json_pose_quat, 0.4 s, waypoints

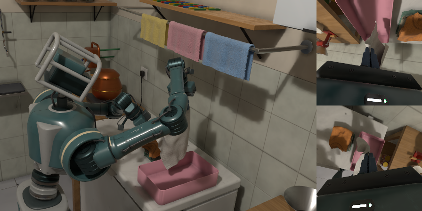R 543 -96 373, 36 -1 -93, 52 -83 21, 1. L 407 -73 255, 62 -33 -72, 43 90 -4, 2. Base. Camera -287 -1135 927, 51 77 -39, 85 -52 8
{"right": {"position": [0.543, -0.096, 0.373], "rotation": [0.058, 0.941, 0.285, 0.174], "gripper": 0.001}, "left": {"position": [0.407, -0.073, 0.255], "rotation": [0.363, 0.197, 0.905, -0.101], "gripper": 0.002}, "base": [0.000, 0.000, 0.000]}

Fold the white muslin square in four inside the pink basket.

{"right": {"position": [0.555, -0.104, 0.361], "rotation": [0.046, 0.964, 0.216, 0.148], "gripper": 0.002}, "left": {"position": [0.401, -0.083, 0.265], "rotation": [0.298, 0.147, 0.938, -0.099], "gripper": 0.001}}
